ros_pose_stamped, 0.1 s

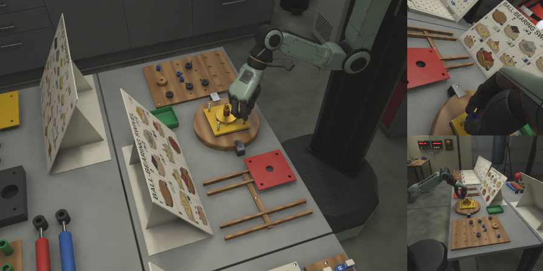R 469 -170 85, 0 0 -100, 100 0 0, 7, tips 20 41 148, 31 68 150, 8 68 150, -14 52 67. Base. Camera 1275 382 1071, -49 -45 -75, -67 75 -2
pose: {position: {x: 0.4689, y: -0.1701, z: 0.0851}, orientation: {x: -0.708, y: -0.706, z: -0.001, w: 0.001}}
gripper: {position: 0.0071}
thumb: {thumb_x: 0.0201, thumb_y: 0.0415, thumb_z: 0.1482}
index: {index_x: 0.0307, index_y: 0.0677, index_z: 0.1501}
middle: {middle_x: 0.0081, middle_y: 0.0677, middle_z: 0.1498}
ring: {ring_x: -0.0136, ring_y: 0.0521, ring_z: 0.0669}
base: {forward: 0.0000, left: 0.0000, turn_left: 0.000}

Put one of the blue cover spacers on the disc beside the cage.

pose: {position: {x: 0.4689, y: -0.1701, z: 0.0799}, orientation: {x: -0.708, y: -0.706, z: -0.001, w: 0.000}}
gripper: {position: 0.0000}
thumb: {thumb_x: 0.0207, thumb_y: 0.0506, thumb_z: 0.1451}
index: {index_x: 0.0297, index_y: 0.0631, index_z: 0.1486}
middle: {middle_x: 0.0074, middle_y: 0.0625, middle_z: 0.1476}
ring: {ring_x: -0.0135, ring_y: 0.0521, ring_z: 0.0669}
base: {forward: 0.0001, left: 0.0000, turn_left: 0.000}
